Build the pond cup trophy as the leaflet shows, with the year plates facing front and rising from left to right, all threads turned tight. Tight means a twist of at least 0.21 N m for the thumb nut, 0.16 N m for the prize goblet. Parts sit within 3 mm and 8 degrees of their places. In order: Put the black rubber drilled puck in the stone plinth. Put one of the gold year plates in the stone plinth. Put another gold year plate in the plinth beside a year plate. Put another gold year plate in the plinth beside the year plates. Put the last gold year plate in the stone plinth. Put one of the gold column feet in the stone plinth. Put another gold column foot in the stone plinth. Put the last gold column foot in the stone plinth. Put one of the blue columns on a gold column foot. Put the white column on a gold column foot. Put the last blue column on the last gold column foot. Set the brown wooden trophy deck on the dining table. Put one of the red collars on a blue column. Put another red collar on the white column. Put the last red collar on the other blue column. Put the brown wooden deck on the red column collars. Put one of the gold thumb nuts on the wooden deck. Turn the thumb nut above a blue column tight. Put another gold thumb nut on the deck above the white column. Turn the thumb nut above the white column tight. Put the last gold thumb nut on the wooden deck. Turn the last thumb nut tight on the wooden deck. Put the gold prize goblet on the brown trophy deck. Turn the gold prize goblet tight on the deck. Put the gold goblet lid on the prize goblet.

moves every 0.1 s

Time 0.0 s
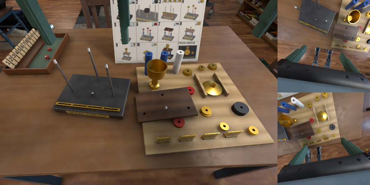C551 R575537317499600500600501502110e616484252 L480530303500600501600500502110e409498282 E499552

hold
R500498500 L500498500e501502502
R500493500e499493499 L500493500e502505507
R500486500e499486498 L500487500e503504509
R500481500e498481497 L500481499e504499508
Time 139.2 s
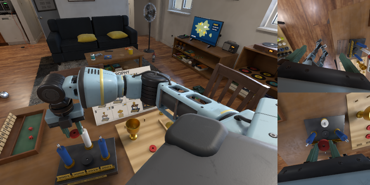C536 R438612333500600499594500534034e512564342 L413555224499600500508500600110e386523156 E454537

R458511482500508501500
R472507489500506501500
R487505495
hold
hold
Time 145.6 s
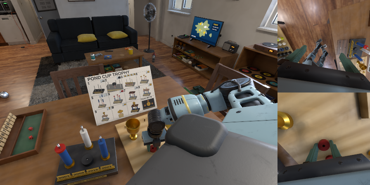C536 R519663347500600499597501523037e586570342 L413555224499600500508500600110e386523156 E454537

R498478500
R485467501
R471461500
R458460500
R451462500e464502514
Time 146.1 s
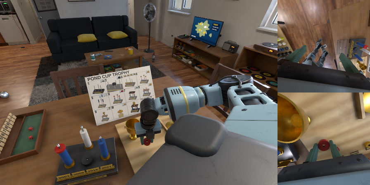C536 R508646347499600499597501523037e582568345 L413555224499600500508500600110e386523156 E454537

R448464500
R447464501
R447465500
R447465500501500500500
R448465500
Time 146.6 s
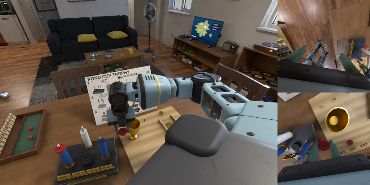C536 R480627348500600499597500523037e557568351 L413555224499600500508500600110e386523156 E454537

R447466500
R445470500e445489498
R443477500e443488494
R443489501
R447501500
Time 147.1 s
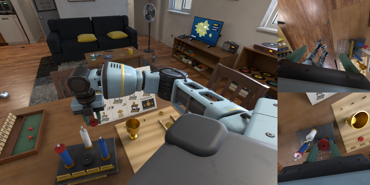C536 R453614348500600499597500523037e527564349 L413555224499600500508500600110e386523156 E454537

R459507500
R474508501
R488506501
hold
hold
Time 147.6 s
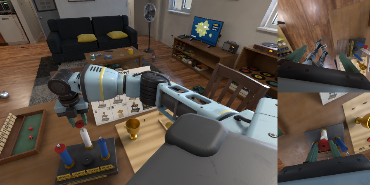C536 R437616348500600500597500523037e514564344 L413555224499600500508500600110e386523156 E454537

hold
R501503500
R501505500
R501508500
R500508500
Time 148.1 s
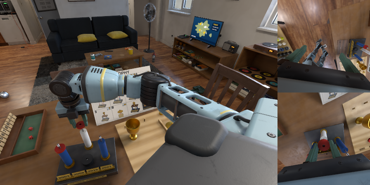C536 R438618348500600500597500523037e515565344 L413555224499600500508500600110e386523156 E454537

R500506500
hold
hold
hold
R500511500
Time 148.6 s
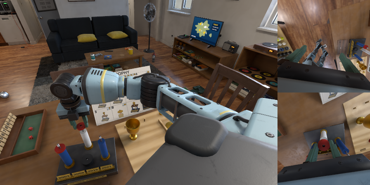C536 R437620348500600500597500523037e515566344 L413555224499600500508500600110e386523156 E454537

R500522500
R500520500
R500510500500501500514
R500504500
hold
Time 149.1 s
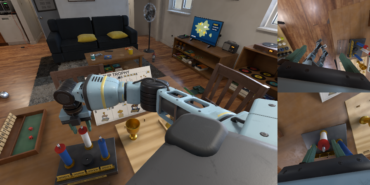C536 R438627348500600500598500522051e515570343 L413555224499600500508500600110e386523156 E454537

hold
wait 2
R500490500
R502479498e504488505
R513472487500498501500
R527473475500497500507
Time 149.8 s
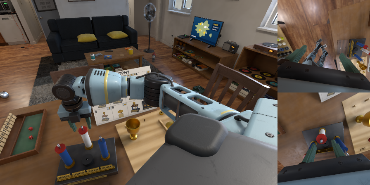C536 R441618344499600500597501524052e518566345 L413555224499600500508500600110e386523156 E454537

R539478467499496500500
R546486464499496500500
R552501469499495499500e543502510
R555513477500495499500
R555524488500496499500
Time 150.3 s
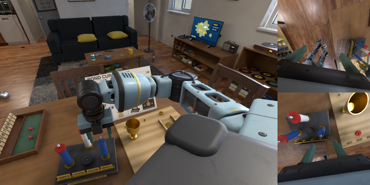C536 R467617329499600500595501532058e539567351 L413556225499600500508500600110e386523156 E454537

R554532497499496499500
R553535502499495499500
R552536502499495500500
R552536502499496500500
R552536503500496500500
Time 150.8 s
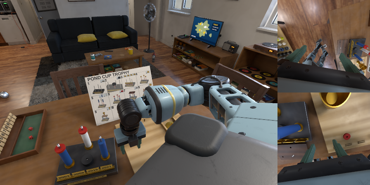C536 R493634330499600499592501538058e568570349 L413556224499600500508500600110e386523156 E454537

R551536503500496500500
R551536503500496500500
R549534503500496500500
R544530503500496500500
R534523502
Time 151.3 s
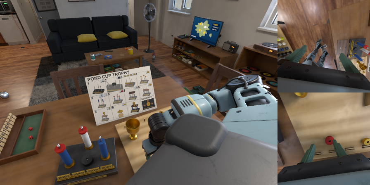C536 R521654331499600499589501546058e590566341 L413556224499600500508500600110e386523156 E454537

R522515501500499499500
R511508500500499499500
hold
hold
hold
R499507501
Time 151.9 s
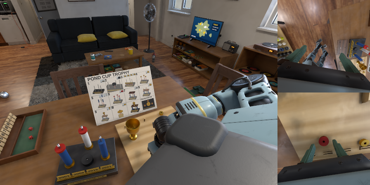C536 R525657331500600499588501547058e593565340 L413556224499600500508500600110e386523156 E454537

R499514501
R500516500
R500514500
R500509500
hold
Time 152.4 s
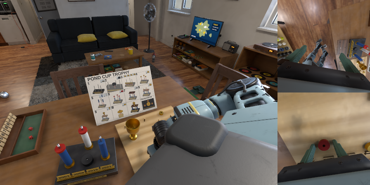C536 R525663331500600499589501547058e591569340 L413556224499600500508500600110e386523156 E454537

hold
R500500500500500500460
R500500500500500500460
R500500500500500500460
R500500499500500500464
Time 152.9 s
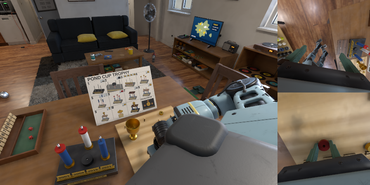C536 R525664331500600499589501547034e591569340 L413556224499600500508500600110e386523156 E454537

hold
hold
hold
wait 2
R500490500
R498478501
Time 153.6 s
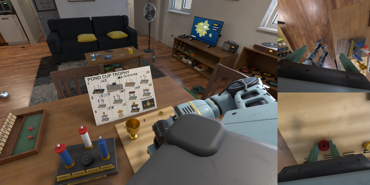C536 R525661331500600499588501547034e591568340 L413556224499600500508500600110e386523156 E454537

R488466502500499500500e500487504
R476458501500497500500
R464455502500495500500
R457456502500495500500
R454457502500495500500
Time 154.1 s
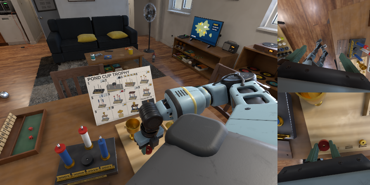C536 R511640332499600499586501552034e585565344 L413555224499600500508500600110e386523156 E454537

R453458502500494500500
R453458503500494500500e456498515
R453459503500494500500
R450463502500494500500
R447470502500494500500
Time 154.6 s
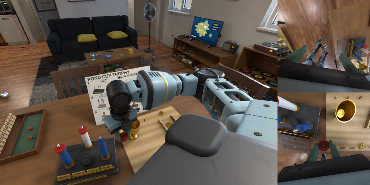C536 R482617334500600499578501562034e561564351 L413555224499600500508500600110e386523156 E454537

R445483503500494500500
R448496503500494500500
R460505502
R474507501501498501500
R488506501
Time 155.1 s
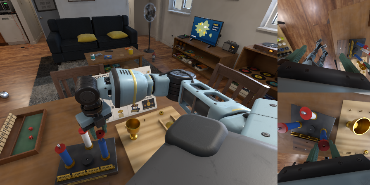C536 R462615335500600499574500567034e538566351 L413555224499600500508500600110e386523156 E454537

R497503500500499501500
hold
hold
R500502501
R501505501
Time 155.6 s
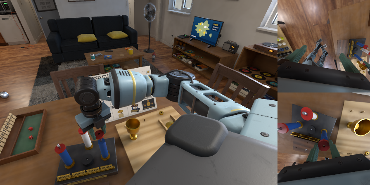C536 R461617335499600499573501568034e537566351 L413555224499600500508500600110e386523156 E454537

R501508501
R500508500
R500505500
R500502500
hold
hold
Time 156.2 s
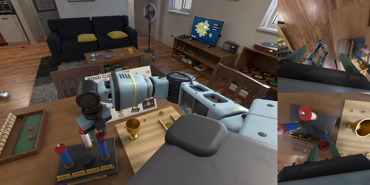C536 R461619335499600499573501568034e537568350 L413555224499600500508500600110e386523156 E454537

R500512499e500501499
R500522499
R500520500
R500511500500500499517
R500504500500500500500
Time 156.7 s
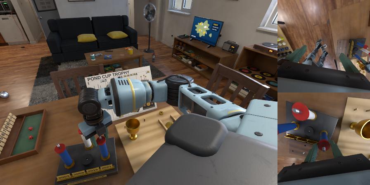C536 R461627335500600499573501568050e537570350 L413556224499600500508500600110e386523156 E454537

hold
hold
hold
hold
R500489500
R500476499500499500500
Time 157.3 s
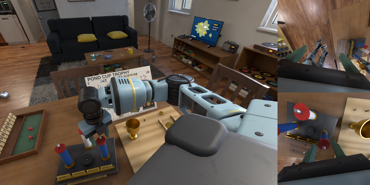C536 R461624335499600499573501568051e537570350 L413556224499600500508500600110e386523156 E454537

R497464489500493500500
R494463477500486500477
R490491463500479499500
R487524453500473499500
R487543450500471500500e473520488
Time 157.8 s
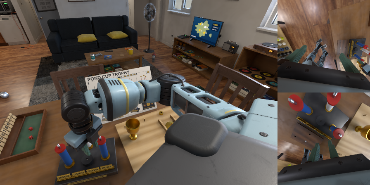C536 R456621317500600499545501589028e529568349 L413556224499600500508500600110e386523156 E454537

R487545451500471500500
R488546451499472500500
R488546451499472500500
R488545454500473501500
R489541457500475501500
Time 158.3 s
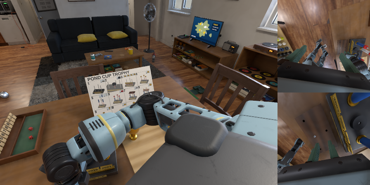C536 R450645292500600499494501600028e514581338 L413555224499600500508500600110e386523156 E454537

R492531467500481500500
R495521478500487500500
R497510490e493502495
hold
R500500500
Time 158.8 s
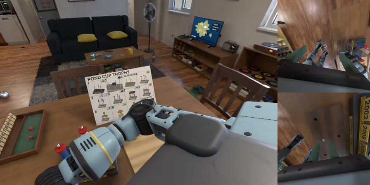C536 R448653283500600499479501598028e507585332 L413555224499600500508500600110e386523156 E454537

R500500500
R500502500
R500510500500499500500
R500520500
R500524500
R500521500
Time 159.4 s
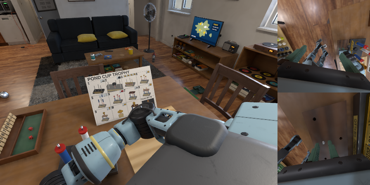C536 R448660283500600499478501598028e508588330 L413555224499600500508500600110e386523156 E454537

R500512499
hold
hold
R500500500499500500472
hold
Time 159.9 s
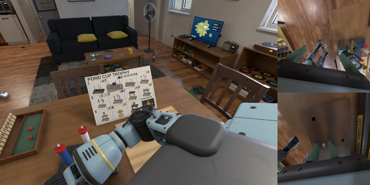C536 R448663283500600499478501597026e508590329 L413555224499600500508500600110e386523156 E454537

R500500500500500500500
hold
hold
hold
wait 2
R499490501
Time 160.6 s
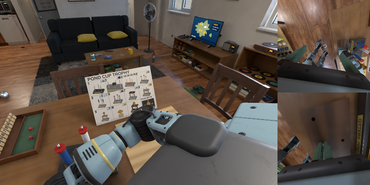C536 R448662283500600499478501597007e508590329 L413555224499600500508500600110e386523156 E454537

R499477501
R499461500
R500451500e497476511
R500446505e497471513
R499446510
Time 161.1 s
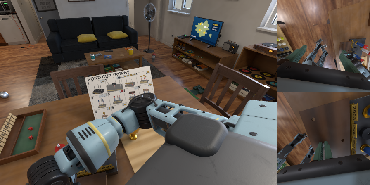C536 R448639285500600499478501597007e507580334 L413555224499600500508500600110e386523156 E454537

R499449517
R498450524
R497454530
R497458535
R497460538
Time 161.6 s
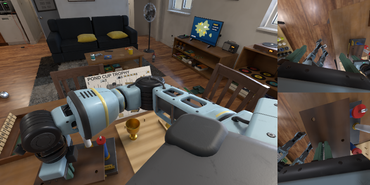C536 R447615300500600499478501597007e511566342 L413555224499600500508500600110e386523156 E454537

R496463540
R494473545e512479509
R493486549e511486508
R491503549e509496505
R491517544
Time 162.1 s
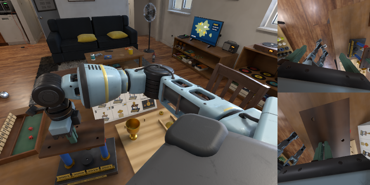C536 R443607325501600498478502597007e517559346 L413555224499600500508500600110e386523156 E454537

R493519533
R495517521
R498509510
R499502503
hold
R500500499
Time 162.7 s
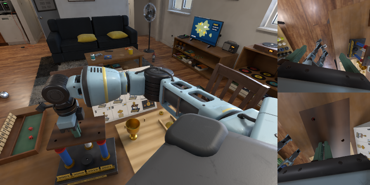C536 R441613333500600499478501597007e517561346 L413555224499600500508500600110e386523156 E454537

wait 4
R500500499
hold
hold
R500499500
R500500500
R500503500501499500500
R500507500
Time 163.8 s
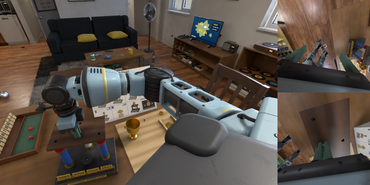C536 R441614333500600499477501597007e517561346 L413555224499600500508500600110e386523156 E454537

R500509500
R500507500
R500503500
R500500500
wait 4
R500499501
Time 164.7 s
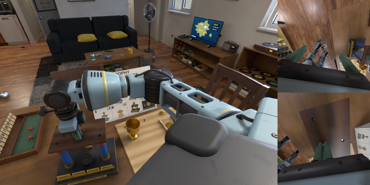C536 R441617332500600500477500597007e517563345 L413555224499600500508500600110e386523156 E454537

hold
hold
hold
R500507500
R500513500
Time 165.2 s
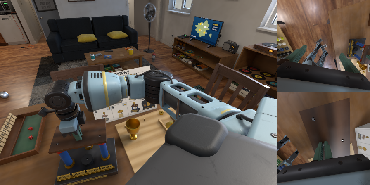C536 R441618333500600500477500597007e517563345 L413555224499600500508500600110e386523156 E454537

R500512500
R500506500
R500502500
hold
hold
R500501500499500500514
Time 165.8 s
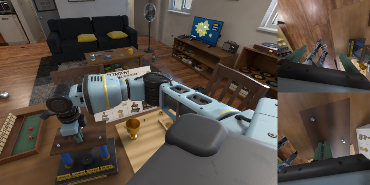C536 R441622333500600500477500597007e517565345 L413555224499600500508500600110e386523156 E454537

R500499500
R500490500
R504480501500498500500
R522475502500490500500
R543478502500481500528e539487516
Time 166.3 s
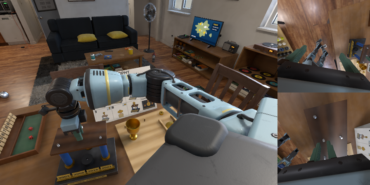C536 R443616333500600499474501597021e521562347 L413555224499600500508500600110e386523156 E454537

R558488504500474500500e553490517
R565498504500470500500e561495513
R566509504499469499500e564500508
R565515504499469499500e565500502
R564522503500468499500
